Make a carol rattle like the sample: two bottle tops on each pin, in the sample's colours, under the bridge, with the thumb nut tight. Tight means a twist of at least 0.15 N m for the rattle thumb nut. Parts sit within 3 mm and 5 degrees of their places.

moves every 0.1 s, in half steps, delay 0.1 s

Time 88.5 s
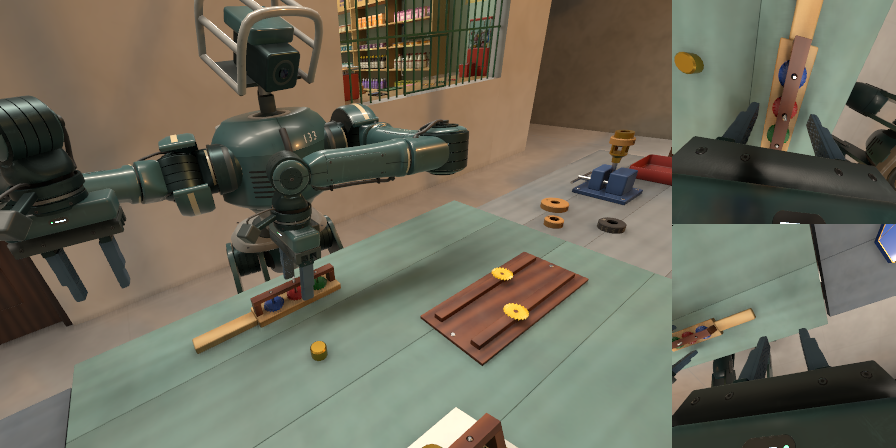C529 R417568339500600500410500456042e354542372 L475597371489599493446500584068e549548401

R602522495500478500500 L526504519472502547500
R616524494500474500500e576472446 L525504518472502547500
R620526496500472500500e586474447 L523506516473500546500
R622526497499472499500e594480451 L525508518473500546500
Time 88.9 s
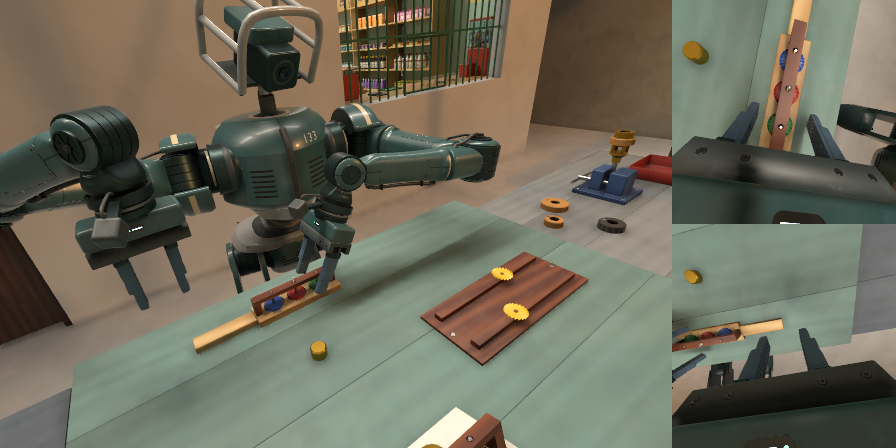C529 R439573338499600500419500441042e367538362 L481598374457586473447500585068e570559416

R620528496499472499500e598488455 L523510519473500546500
R622528494499472499500e604492461 L523510516476500543500
R620532496501472499500e608498468 L520510514484500529500
R616538494500472500500 L517512511492500512500
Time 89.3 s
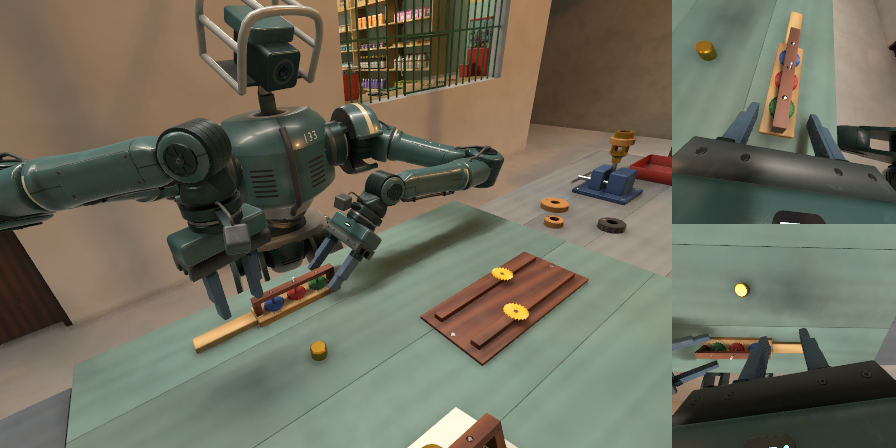C529 R464579338499600500433500426042e388535352 L486600378434563458446500584068e584573439

R596548495499476499500
R573554495499480499500
R542548496499486499500 L499500501
R520534497
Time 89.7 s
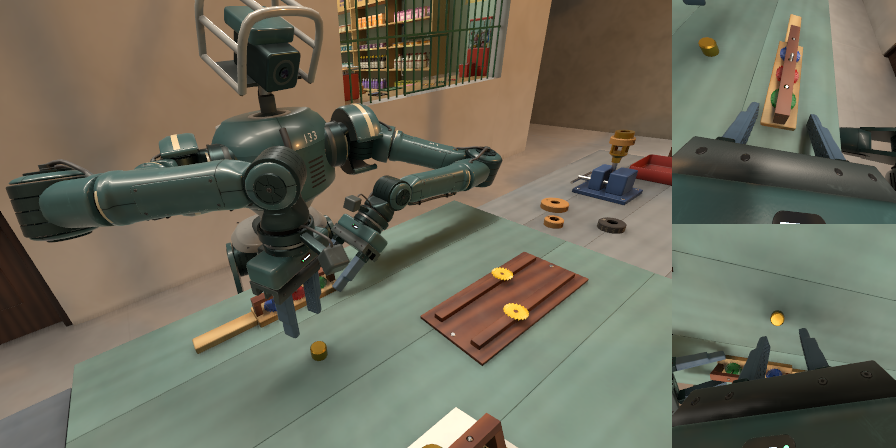C529 R483590337499600500446500416042e407538348 L488601379433560457446501584068e586575446

R506518500
hold
hold
hold
hold
